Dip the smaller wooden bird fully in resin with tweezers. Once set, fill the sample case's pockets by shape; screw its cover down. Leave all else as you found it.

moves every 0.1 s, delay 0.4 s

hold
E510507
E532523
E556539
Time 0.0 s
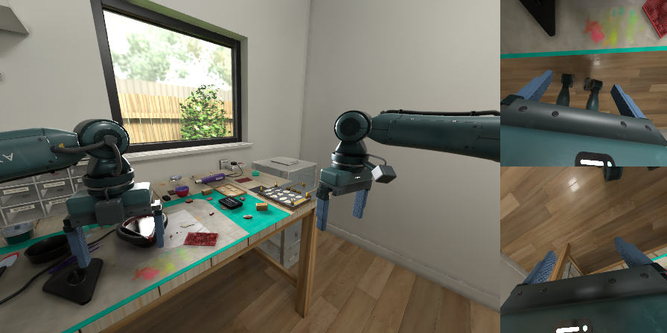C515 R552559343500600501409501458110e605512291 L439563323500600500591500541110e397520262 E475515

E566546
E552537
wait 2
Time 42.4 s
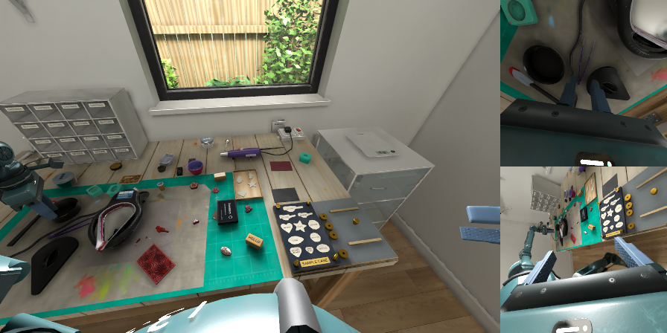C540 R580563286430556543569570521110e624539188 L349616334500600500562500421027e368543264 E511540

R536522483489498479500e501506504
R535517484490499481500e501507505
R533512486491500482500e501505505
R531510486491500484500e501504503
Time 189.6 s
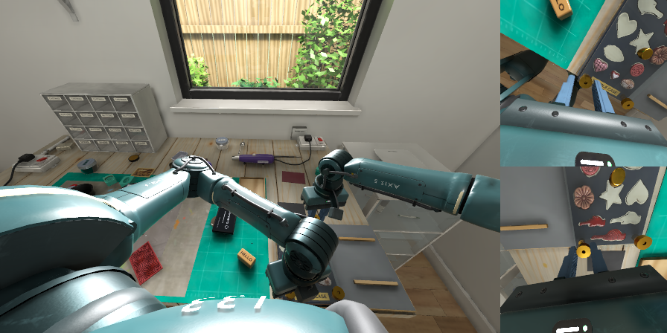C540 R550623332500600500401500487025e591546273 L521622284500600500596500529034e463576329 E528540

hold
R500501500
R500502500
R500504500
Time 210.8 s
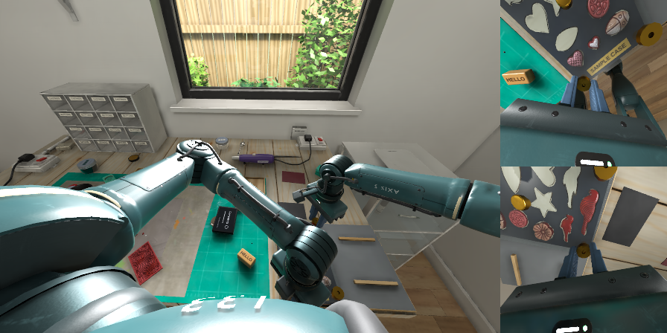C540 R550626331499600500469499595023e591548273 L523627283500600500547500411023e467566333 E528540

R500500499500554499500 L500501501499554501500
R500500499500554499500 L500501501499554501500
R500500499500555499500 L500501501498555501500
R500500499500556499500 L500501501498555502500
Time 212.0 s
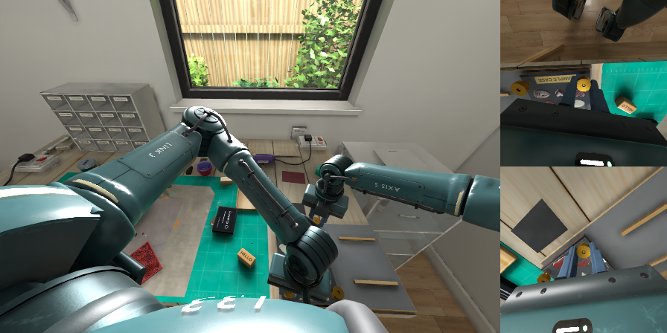C540 R551626331499600501583501444023e591545273 L523627283500600500408500540023e474548334 E528540

R500500500499546499500 L499501502500545501500
R500500500499536499510 L499501502500536501510
R500500500499520499508 L499501502500520501508
R500500500500505499500 L500500502500505501500
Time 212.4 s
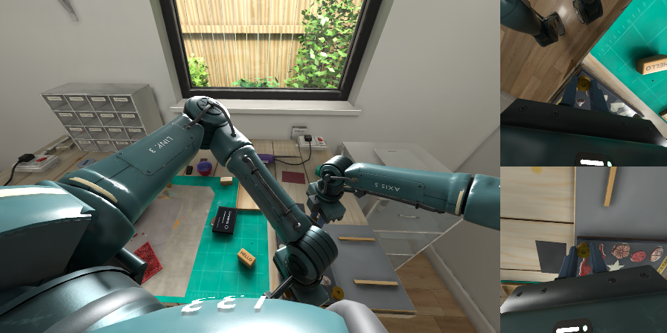C540 R551626331499600501516501401023e591544273 L523627283500600499467501594023e476543334 E528540

R500500500500487500500 L500500500500487501500
R500500499500472500500 L500500499501472500500
R500500500499459500500 L500500500501459499500
R500500500499450501500 L500500500501450499500e496509501
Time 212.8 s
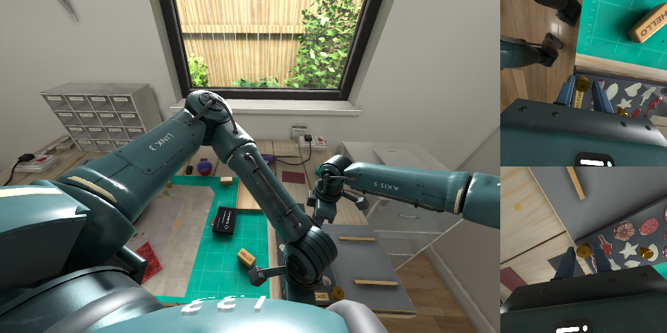C540 R551626331500600500472500404031e590544274 L523627283500600500510500600031e477540333 E528540

R500500500499446501500e500501500 L500500500501446499500
R500500500500445501500 L500500500501445499500
R500500500500445501500 L500500499501445500500
R500501500500445500500 L500500499501446500500
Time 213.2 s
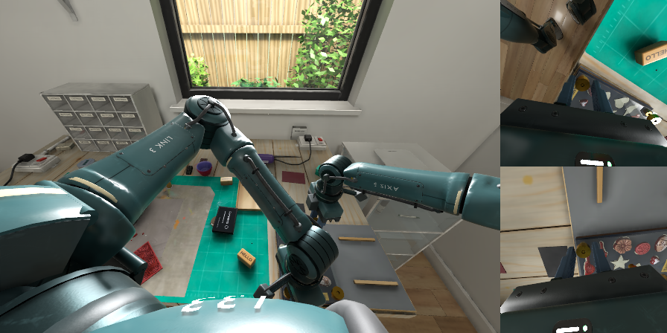C540 R551626331500600500519500402031e590544274 L523627283500600500464500593031e476542334 E528540

R500500500500445500500 L500500500502445499500
R500500500500446501500 L500500500502446499500
R500500500499446501500 L500500500501446500500e496510500
R500500500499445501500 L500500500501445500500
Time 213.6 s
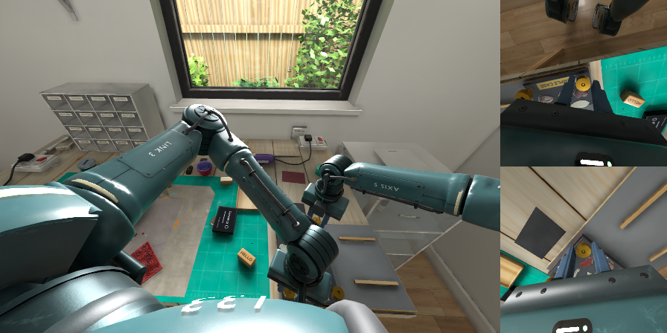C540 R551626331500600500585500448031e591545273 L523627283499600499407500536031e474547334 E528540

R500500500500444501500 L500500500501444499500
R501500500500445501500 L500500499502445499500
R500500500500445500500 L500501499501445500500
R500500500500445500500 L500500499501445499500
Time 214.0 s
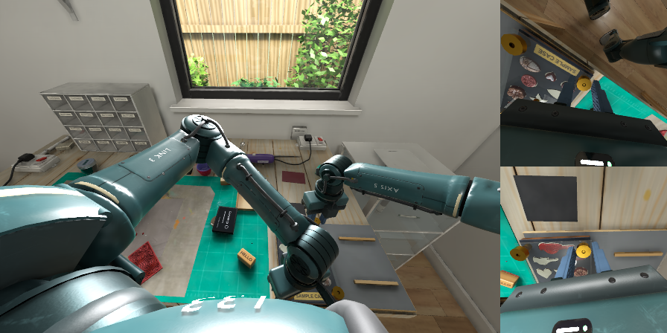C540 R550626331500600500596500526031e591546273 L523627283499600500410499457031e472553334 E528540

R499500500499445501500e499499500 L500500500502446499500e496512498
R500500500499445501500 L500500500501446500500
R500500500500445501500 L501500500501445500500
R500500500500446501500 L500500500501445499500
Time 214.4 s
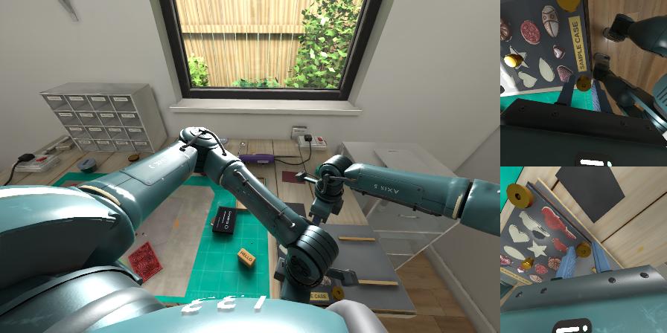C540 R551626331500600501546499589031e591547273 L523627283499600500471499404031e470559334 E528540

R500500500500446501500 L500500500502446499500e495514496
R500500500500445500500 L500500499501445500500
R500501500499445500500 L501500499501446499500
R500501500499447500500 L500501500502447499500e496515495
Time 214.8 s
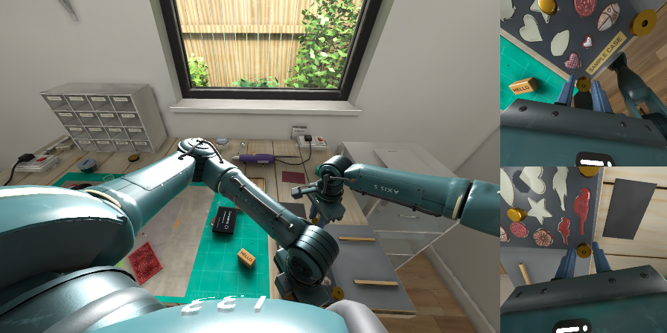C540 R551626331500600500466500594031e591548273 L523627283499600500550500414031e467565333 E528540

R500500500500455501500 L500500500501455500500
R500499500500466501485 L500499499500466500485
R500500500500480500500 L500500500500480500500
R500500500500493500500 L500501500500493500500
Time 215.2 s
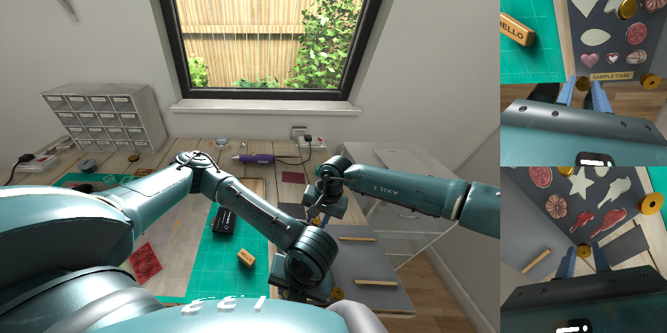C540 R551627331500600500408500538031e591548273 L523627283500600500598500478031e465573330 E528540

hold
hold
hold
hold
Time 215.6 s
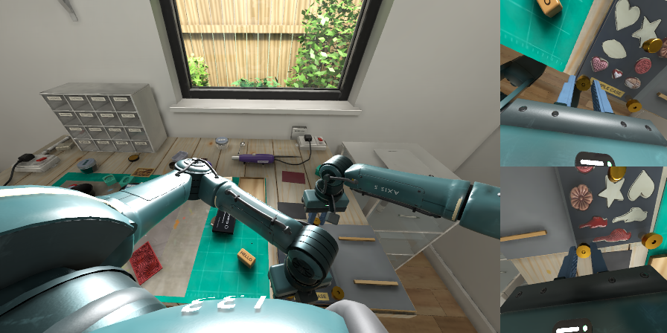C540 R551626331500600501400500497024e592549272 L523627283499600499598501521031e464577329 E528540

hold
hold
R500500500500513500500 L500500500500513500500
R500500500500527499500 L500500500500528500500
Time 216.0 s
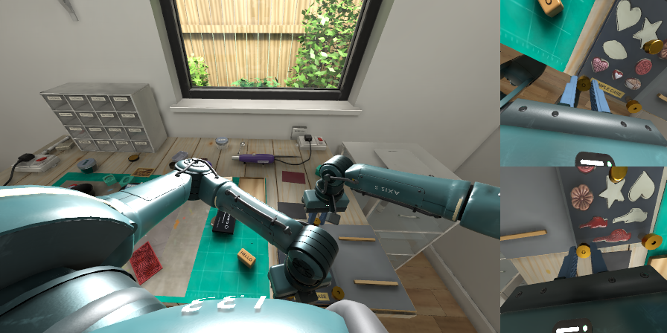C540 R551626331500600501400500496024e592549272 L523627283499600499598501521024e464577329 E528540

R500500500500540499500 L500500500499540500500
R500500500500548499500e498496501 L500500500499548500500e505482507
R500500500500552499500 L501500501499552500500
R500500500500553499490 L501500501499553501500
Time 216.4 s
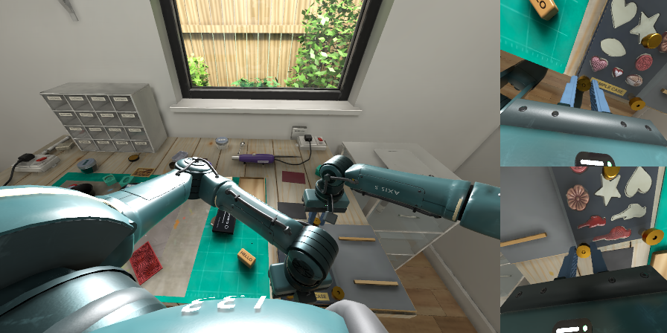C540 R551626331500600501401500510024e592549272 L523627283499600500600501508024e464576329 E528540

R500500500500553499500 L501500501499552501500
R500500500500553499500 L501500501499552501500
R500500500500553499500 L501500501499553501500e506483504
R500501500500553499500 L501500501499553500500
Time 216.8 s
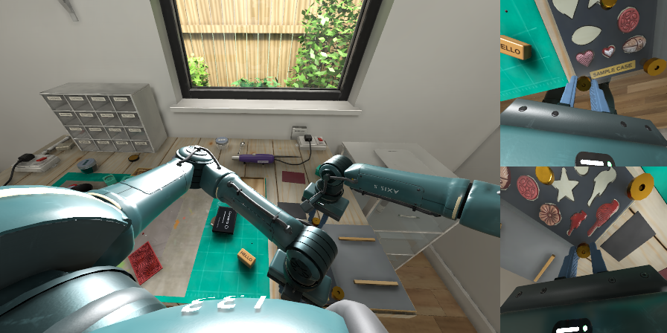C540 R551626331500600500431500573023e591548273 L523627283500600500580500440024e466570332 E528540

R500501500500553498500 L501500501499553500500
R500501500500553498500 L500500501499553500500
R500501499500553499500 L500500501499553501500
R500501499500553499500e499495501 L500500501499553501500e506484502
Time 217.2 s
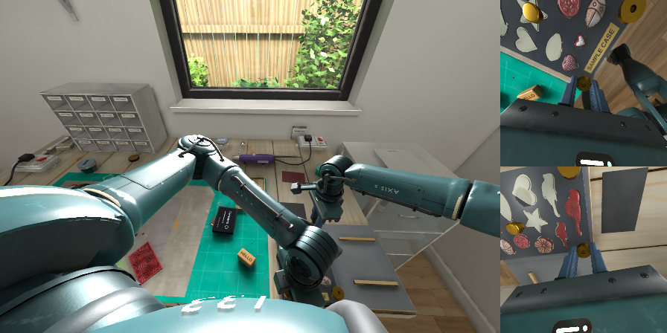C540 R551627331499600500504500600023e591548273 L523627283499600500514500401024e468564333 E528540

R500501499500553499500 L500500501499553501500
R500501499500553499500 L500500501499553500490
R500501499500553499500 L500500501499553501500
R500501499500554499500 L500500501499553501500
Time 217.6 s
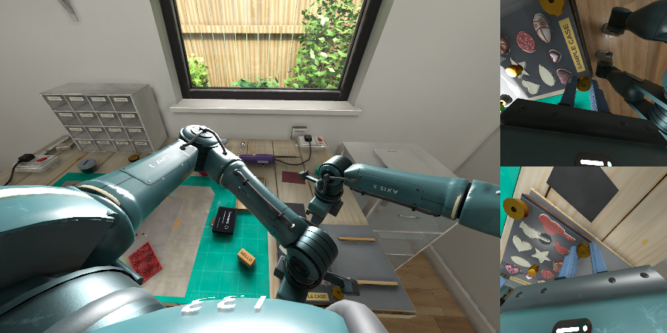C540 R551627331500600500574500568023e591548273 L523627283499600500439499421024e470558334 E528540

R500501499500554498500 L500500501498553502500e506485500
R500501499500552498500 L500500501498552502500
R500501499500552499500 L499500501499552501500
R500501499500552499500 L499500502499552501500
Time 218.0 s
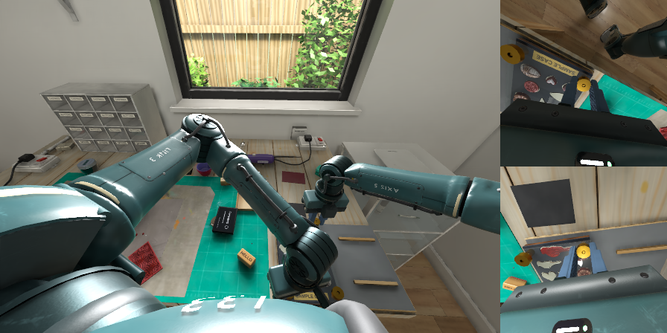C540 R551627331499600500600501494023e591546273 L523627283500600500401500488023e473552334 E528540

R500501499500553499500 L499500502499553501500
R500501499500553499500 L499500502499553501500
R500501500500553499500e497494502 L499500502500552501500
R500500500500494500500 L500500500500493500500
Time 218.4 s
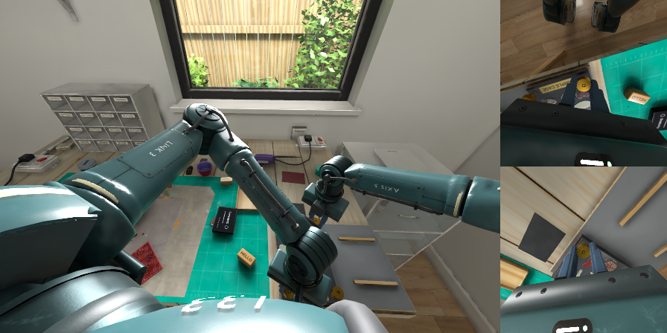C540 R551627331499600501566501425023e591546273 L523627283500600500421500562023e475547334 E528540

hold
hold
hold
hold
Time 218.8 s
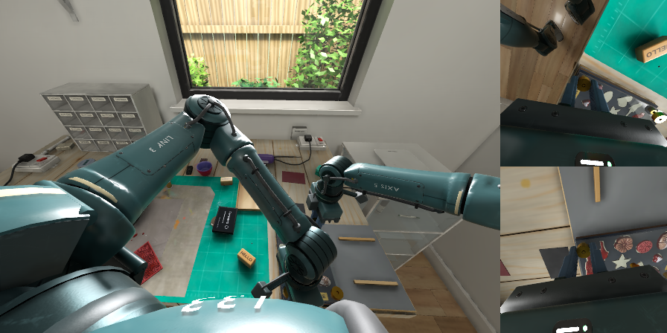C540 R551627331500600501504501400023e590544274 L523627283500600500479500598023e477542334 E528540

L500500500500510500500
L500500500500521500500
L500500500500530500500
L500500500499536500500
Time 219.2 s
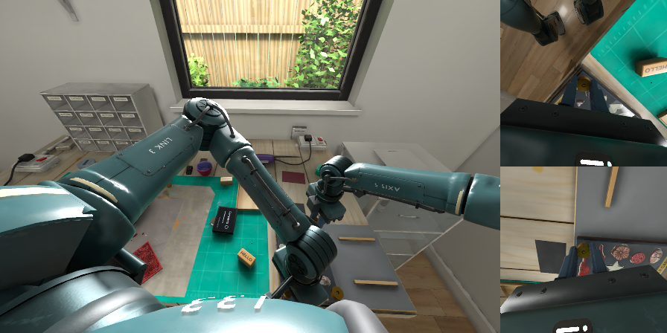C540 R551627331500600501527501404023e591544273 L523627283500600499456501590023e476544334 E528540

L500500501499540500500e504490498
L500500501499538501500
R500500500500500500500 L500500500500488500500
hold
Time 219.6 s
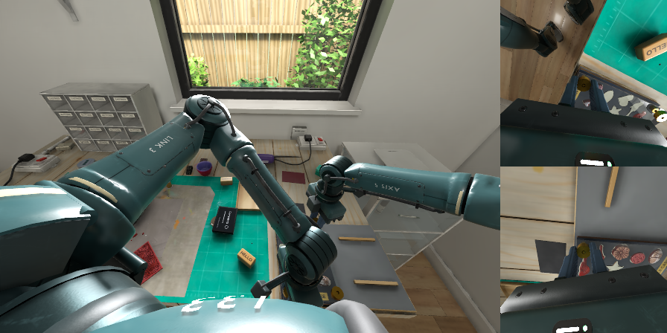C540 R551627331500600501527501404023e591544273 L523627283500600500489500599023e476542334 E528540

hold
hold
hold
R500500500500504500500 L500500500500504500500
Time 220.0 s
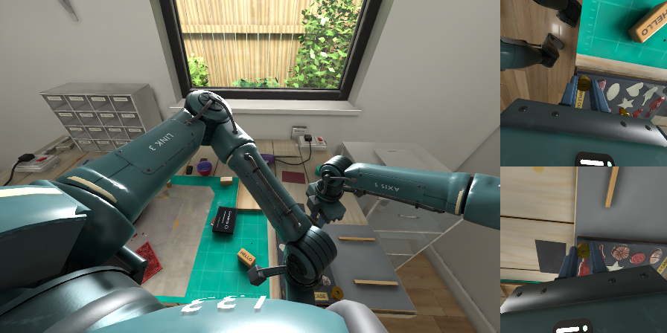C540 R551626331500600501527501404023e590544273 L523627283500600499502501600023e477540333 E528540

R500500500500508500500 L500500500500508500500
R500500500500513500500 L500500500500513500500
R500500500500516500500 L500500500500516500500
R500500500500518500500 L500500500500517500500
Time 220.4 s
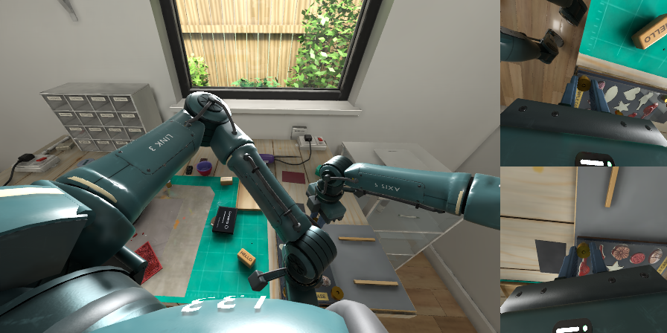C540 R551626331500600501527501404023e591544273 L523627283500600499501501600023e477541334 E528540

R500500500500518500500 L500500500500516500500
R500500501500515500500 L500500500500515500500
R500500501500512500500 L500500500500512500500
R500500501500508500500 L501500500500507500500
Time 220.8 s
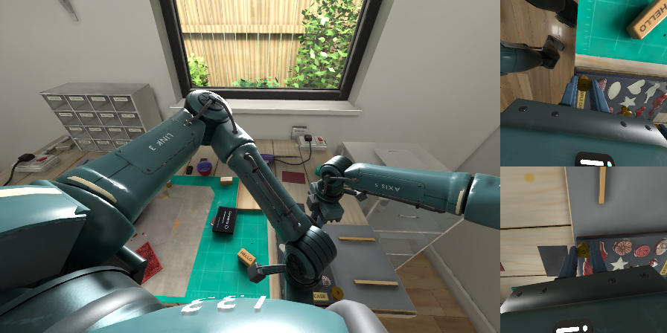C540 R551626331500600501510501400023e591544273 L523627283500600499519501598023e477540333 E528540

hold
hold
R500500501500502500510 L501500499500502500511
hold
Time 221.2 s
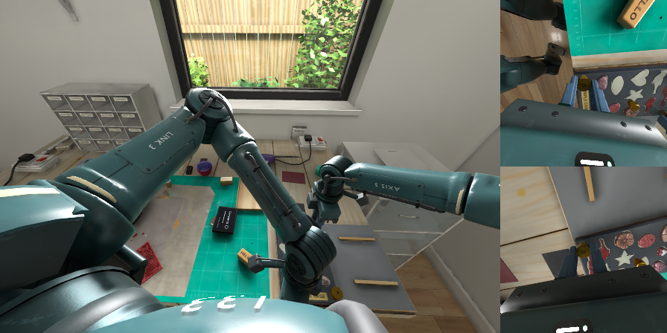C540 R551626331500600501492501400024e590544274 L522627283500600500535500594023e478539333 E528540

hold
hold
R499495499 L499495501
R500485499500499500500 L499485501500499500500
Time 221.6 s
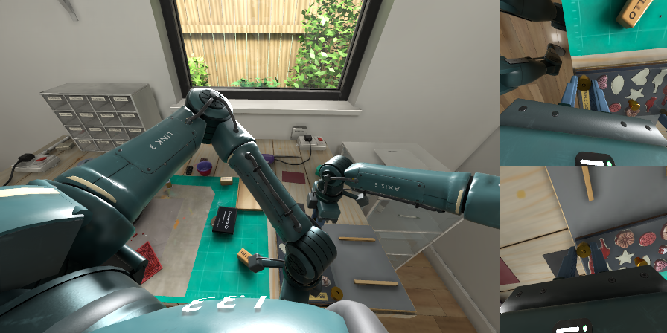C540 R551626331500600501490501401031e590544274 L523627283500600500537500593027e478539333 E528540

R503482498500493500500 L498482502500493500500
R506487495500484500500 L495487505500483500500
R509494492500473501500 L492494509500472500500
R511498490500464501500 L489498511501463499500
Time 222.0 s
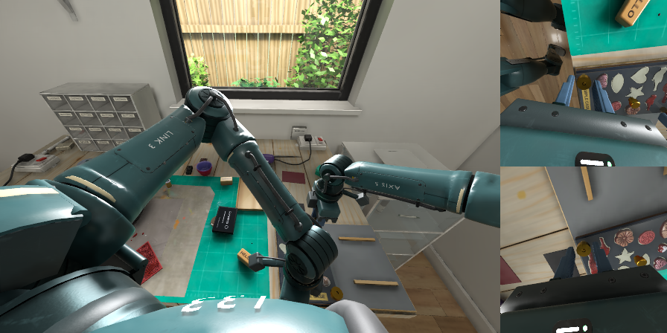C540 R550625331500600501489501401034e590543273 L522626283500600499537500593034e478538333 E528540

R513500487500459500500 L488500512501458500500
R513500486499458500500 L487500513501456500500
R514500487499457500500 L487500514501455500500
R514500487500456500500 L487501513501456500500
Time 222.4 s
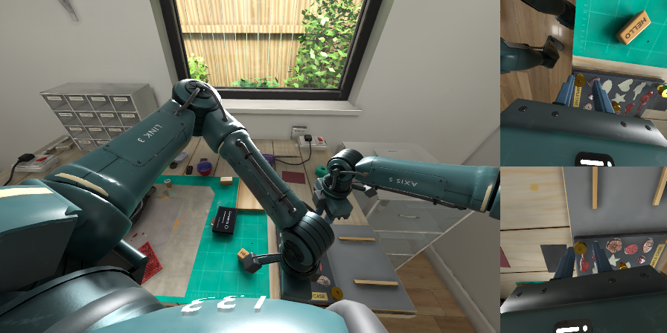C540 R554620328499600501520501402034e594540271 L520621286500600499506501600034e473535335 E528540

R513500486500455500500 L488501513501455500500e479503503
R511500486499456501500 L489500513501455499500e479500502
R510501486499457501500 L490500513501456499500
R509501486500456500500e509496491 L491500513500455500500
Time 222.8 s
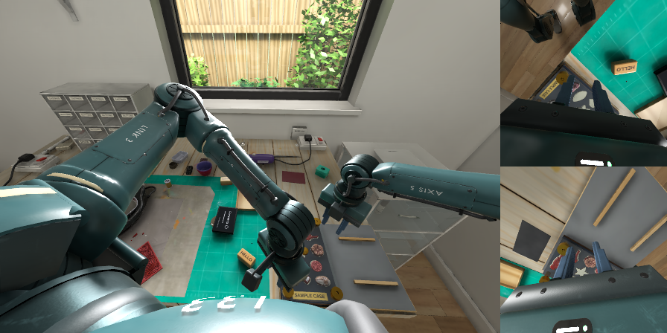C540 R559620323500600501575501433034e601540266 L514621292500600500444500583034e463538337 E528540

R508500486500456500500 L493500512500455500500
R506499487500456500500 L493500513501455500500
R505500487499457500500 L494500513501456500500
R504500487499456501500 L496500513501455500500
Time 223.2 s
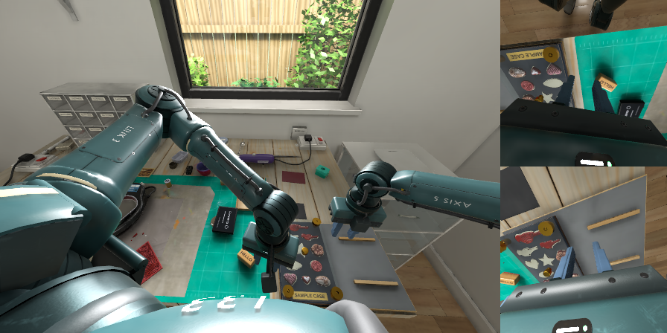C540 R564620316499600501600501494034e607540261 L510621298501600500404501529034e454539338 E528540

R502500487499456501500 L497500512501455500500
R501500487500456501500 L498500512501455500500e492502499
R500500487500456500500 L500500513501456500500e495501499
R499500487500456500500 L501500513500455500500e494503499
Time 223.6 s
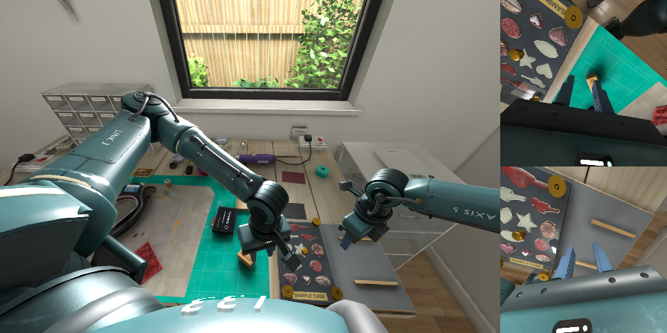C540 R567620311500600500583500556034e610539257 L507621303501600500407501463034e446542338 E528540

R497500487500456501500 L501500512500455500500
R496500487499457501500e503497496 L502501512501456500500
R494500487499456500500e501495498 L504500512501455500500
R493500488500456500500e501496498 L505500512501455500500
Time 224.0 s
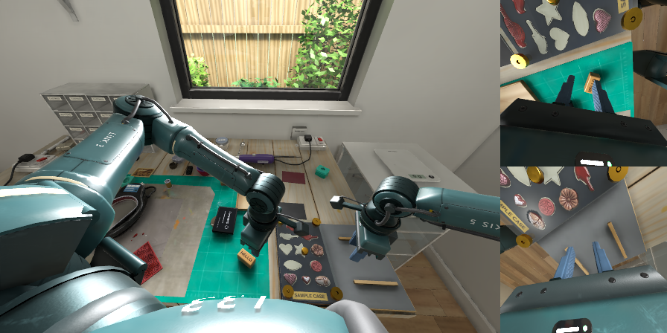C540 R567620305500600500530500595034e613539253 L507621309500600500452500413034e441543338 E528540

R492500487500457501500e501498498 L506500512501456500500
R491499488500457501500 L508500512501456500500
R489501487499456500500 L509501511501455500500
R487500487499456500500 L510500512501455500500e505502501
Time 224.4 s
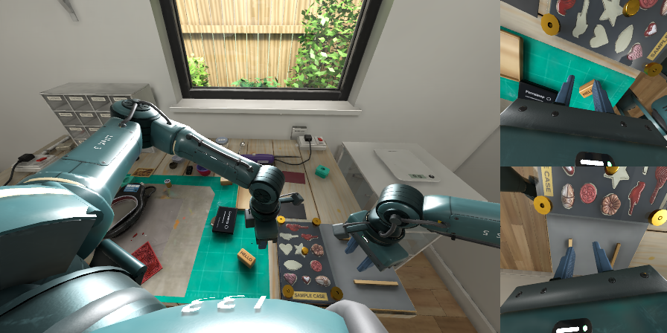C540 R565620299500600500464500593034e614536251 L508620315500600500518500402034e440544338 E528540

R486499488500457501500 L511500512501456500500
R486500488500456501500 L512500512501456500500
R486500488500457500500e494496507 L513500511501456500500
R485500487500456500500e494496507 L514500512501455500500
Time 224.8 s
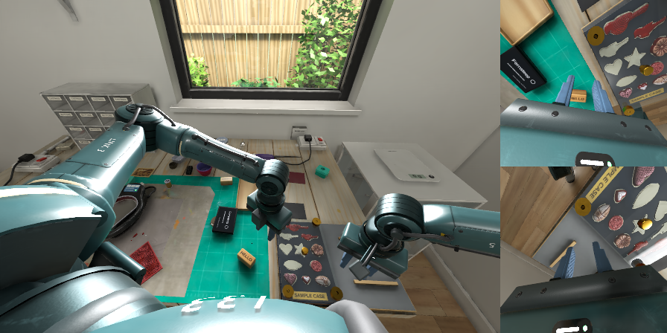C540 R560620293500600500415500552034e615536251 L511621320500600500575500434034e441547338 E528540

R486500488499459501500e495497506 L514500512501455500500
R488500490499464501500e495497506 L514500512501455500500
R491501493500472500500 L513500511501458500500
R494504495500481500500 L511500510501463500500
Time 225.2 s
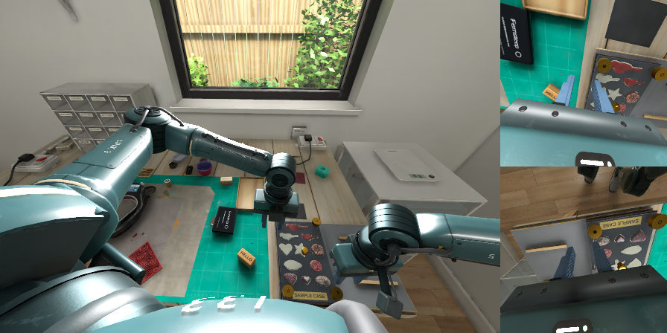C540 R554620288500600501401500489034e613535252 L517621325500600500600500496034e445549338 E528540

R496504496500489500500 L510502507501470500500
L506504505501480500500e506501500
L503504503501489499500
hold
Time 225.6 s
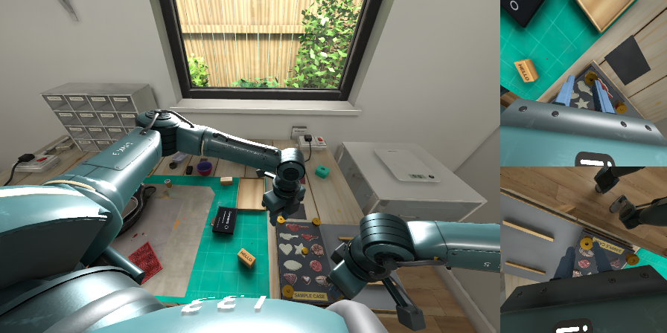C540 R549621284500600500418500443034e611534255 L523621330500600499582501557034e449551338 E528540

L500501500
hold
hold
hold
